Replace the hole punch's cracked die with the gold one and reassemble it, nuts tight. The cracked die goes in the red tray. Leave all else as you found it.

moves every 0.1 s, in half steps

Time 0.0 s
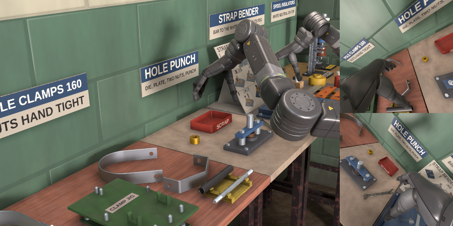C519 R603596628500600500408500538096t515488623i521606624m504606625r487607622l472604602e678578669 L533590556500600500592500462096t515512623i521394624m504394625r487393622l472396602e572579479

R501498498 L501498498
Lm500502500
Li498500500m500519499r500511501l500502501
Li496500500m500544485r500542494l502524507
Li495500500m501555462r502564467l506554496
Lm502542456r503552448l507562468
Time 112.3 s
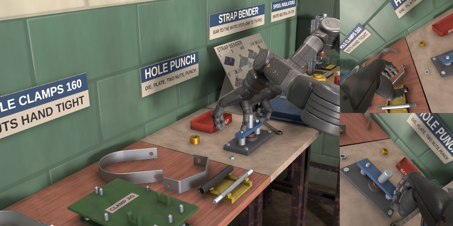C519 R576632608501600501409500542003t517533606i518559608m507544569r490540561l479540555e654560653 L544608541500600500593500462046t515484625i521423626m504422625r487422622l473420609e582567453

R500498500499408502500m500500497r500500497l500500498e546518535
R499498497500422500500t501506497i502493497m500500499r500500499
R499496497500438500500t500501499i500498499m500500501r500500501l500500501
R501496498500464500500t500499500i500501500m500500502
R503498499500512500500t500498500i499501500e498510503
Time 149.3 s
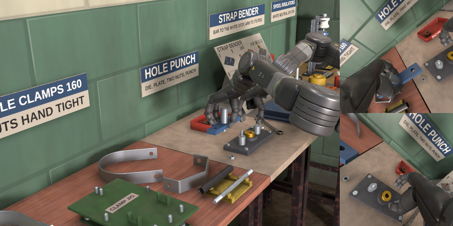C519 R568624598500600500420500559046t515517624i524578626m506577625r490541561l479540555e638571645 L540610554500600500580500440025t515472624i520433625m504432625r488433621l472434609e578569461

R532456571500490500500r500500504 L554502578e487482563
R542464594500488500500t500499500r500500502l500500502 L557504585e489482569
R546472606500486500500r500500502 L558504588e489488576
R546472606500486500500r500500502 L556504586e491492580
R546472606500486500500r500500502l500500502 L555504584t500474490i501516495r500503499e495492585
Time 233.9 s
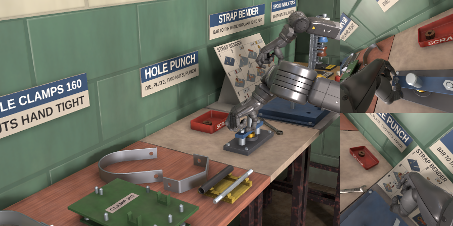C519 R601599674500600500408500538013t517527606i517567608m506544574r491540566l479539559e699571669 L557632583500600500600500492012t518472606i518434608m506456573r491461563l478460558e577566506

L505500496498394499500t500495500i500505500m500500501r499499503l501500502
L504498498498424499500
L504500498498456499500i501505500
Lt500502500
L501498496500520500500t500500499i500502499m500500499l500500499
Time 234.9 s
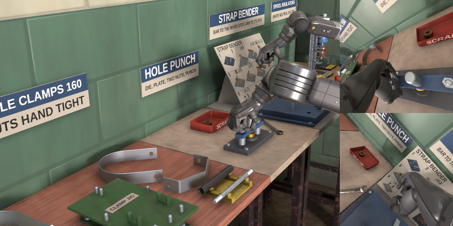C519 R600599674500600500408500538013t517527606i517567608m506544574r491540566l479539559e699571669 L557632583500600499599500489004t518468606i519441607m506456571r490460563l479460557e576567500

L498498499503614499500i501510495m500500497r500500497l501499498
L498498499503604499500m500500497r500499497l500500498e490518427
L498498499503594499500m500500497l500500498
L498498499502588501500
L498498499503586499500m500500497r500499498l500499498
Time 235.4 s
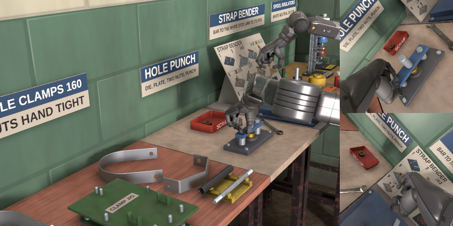C519 R600599674500600500408500538013t517527606i517567608m506544574r491540566l479539559e699571669 L557632584500600500546500411004t518467606i518441607m506456566r490459559l478459553e573573484

L498498499501582498500t501492496i502508496
L498498499501568498500t500497499i500503499m500499500r500500499l501500500
L499496497500550500500t500501500i500499500m500500502r500501501l500501501
L501496498502530501500t500501500
Lt500502500i500498499r500500501
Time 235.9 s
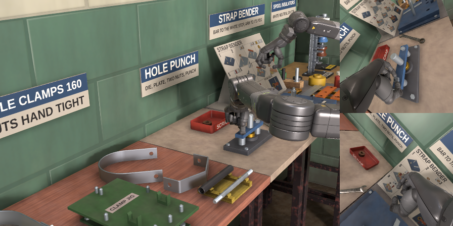C519 R600599674500600500408500538013t517527606i517567608m506544574r491540566l479539559e699571669 L557632584500600500497500400005t518468607i518439608m506456565r490459558l478459553e571583484

L499498497501502498500t500503500
Lt499505500i499496500
L501498498
L503498499500492500500t499501500m500500502r500500502l501500501
L502498497500464500500i500498500m500500505l500500503e505464492
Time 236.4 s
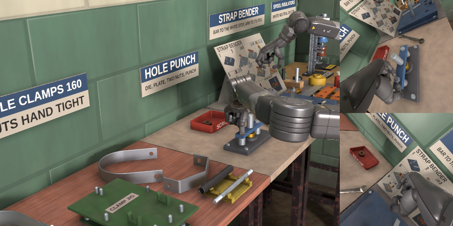C519 R600599674500600500408500538013t517527606i517567608m506544574r491540566l479539559e699571669 L557632584500600500497500400013t518473607i517435607m506456566r490459559l478460553e571583484

L501498496500436500500m500500506
L502496494500420500500m500500505r500500502l500500503
L502498497500418500500m500500504r500500502
L502498497500416500500e507470526
L502498497500412500500r500500502l500500501
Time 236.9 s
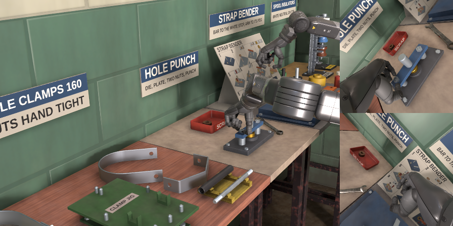C519 R601599674500600500408500538013t517527606i517567608m506544574r491540566l479539559e699571669 L557632584500600500550500413012t517472607i518433607m506457573r490459562l478460557e573570485

L502498497500400500500r500500502l500500501
L502494497502390501500r500500502
L504496498500384500500r500500502e519478599
L504498498500380500500l501501501
L504498498500378500500r500500502e531496618
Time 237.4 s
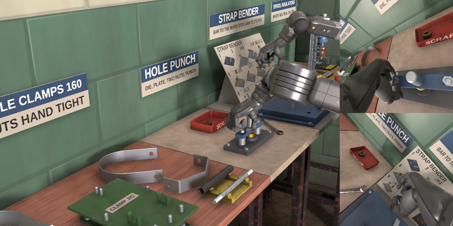C519 R600598674500600500408500538013t517527606i517567608m506544574r491540566l479539559e699571669 L557632583500600501600500497012t517472607i518433607m506457574r490459565l478460558e577566504

L507502497498388499500t500496500i500503501l501501501
L504500498498416499500t500495500i500504501
L505500496498446499500i500505500
L503498495500476500500i500506500
L502498497500506500500t500501499i500502499
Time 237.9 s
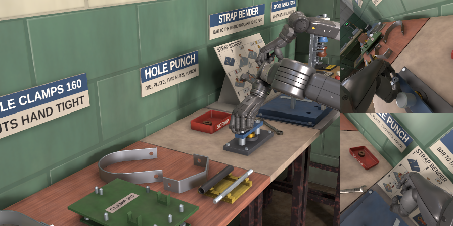C519 R600599674500600500408500538013t517527606i517567608m506544574r491540566l479539559e699571669 L558632583500600500582500557006t517469607i518438608m506457574r490459566l479461559e581568520

L499500497500556500500t501498498i501503498m500500498r500500498l500500499e488484459
L497498498500598500500t501494496i502506496m500500497r500500497l500500497
L498496496500616500500t501492497i502508496m500500497l501500497
L499498497501618498500t500492496m500500497r500500497e472502396
L498498499501620498500m500500497r500500497l501499498
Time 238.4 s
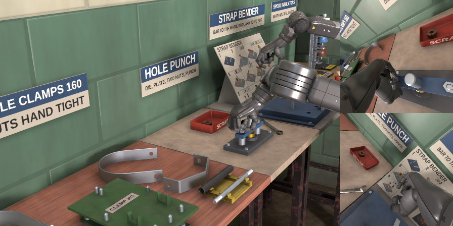C519 R600599674500600500408500538013t517527606i517567608m506544574r491540566l479539559e699571669 L557633583500600500599500486004t518468606i519440607m506457571r490460563l479461557e576566502

L498496499500618500500t500489496i501510496m500500497l500500498e482520407
L498496499502608501500t500490496m500500497r500500497l500500498e488520423
L500496500503596499500m500500497l500500498e493518445
L498496499503588499500m500500497r500500497l500499498
L498496499503584499500
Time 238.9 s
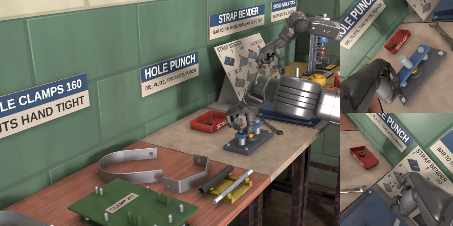C519 R600599674500600500408500538013t517527606i517567608m506544574r491540566l479539559e699572669 L557633584500600499550499413003t518467606i518441608m506456566r491460559l479460553e573571485

L498496499503584499500m500499498l500500498
L500496500503574499500t501496498i501505498m500500499l500500499
L500496500501556498500t500501500i500501500m500500501r500500501l500500501
L498496499500516500500i500499500e499508504
L499498497500466500500t499502500i500499500
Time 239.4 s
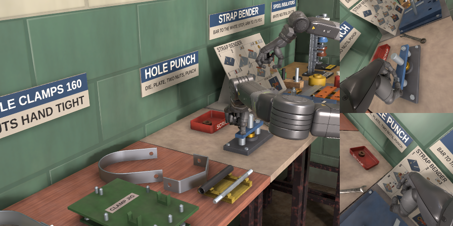C519 R600599674500600500408500538013t517527606i517567608m506544574r491540566l479539559e699571669 L557632584500600500501500400005t518468607i518440608m506456565r491460559l479460553e571581484

L501496496500432500500t499502499i500498499e513438494
L502498497501422498500t499503500i499497499
L502498497500418500500t500504500i499494499m500500504r500500502l500501502e511456517
L502500497500418500500t500502500m500500506r500500504l501502503e500498526
L502498497500406500500t500501500i500497500m500500506e495516540
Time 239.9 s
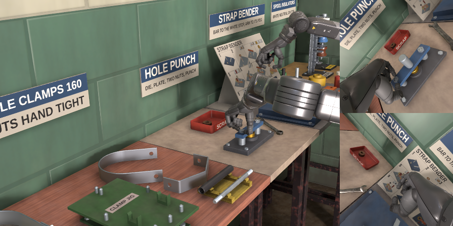C519 R601599674500600500408500538013t517527606i517567608m506544574r491540566l479539559e699571669 L557632584500600500561500421012t517472606i517434607m506456569r491460561l479461555e573571486

L502498497500392500500m500500505r499500504l501501502
L504494498502382501500l500500502
L504496498499380502500
L504498498500380500500r500500502e526490610
L506500499500380500500t500499500l500499502e533494610
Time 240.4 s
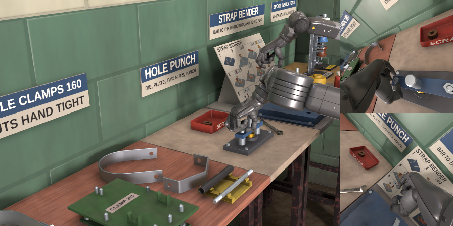C519 R601599674500600500408500538013t517527606i517567608m506544574r491540566l479539559e699571669 L557632583500600500600500497013t517473606i518433607m506456574r490460565l479462558e576571506

L505498496500400500500t500495500i500504500
L505500496498430499500
L502498497498462499500i500504500
L502498497498486499500t500503500i500504501
L501498496500532500500i500504501e496484481
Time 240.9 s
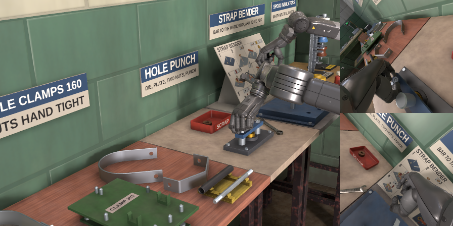C519 R600599674500600500408500538013t517527606i517567608m506544574r491540566l479539559e699571669 L558632584500600500582500557007t517469607i518437608m506456574r490460566l479461560e580572520

L498500496500580500500t500502500i500501500
L498498496500610500500t500496499i500502499r500500499l500500499
L499498497501618498500t501492497i501505496m500500497r500500497l500500497e473496402
L500498500501620498500t501488495i502509495l501500497
L500496500500622500500m500500497r500500497
